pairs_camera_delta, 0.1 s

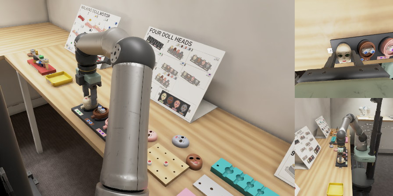R -227 3 945, -5 86 51, 65 42 -63, 49. Base. Camera 558, 5 -86 -52

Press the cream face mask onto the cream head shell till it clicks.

position x=+0 y=+3 z=+2 grip=-10
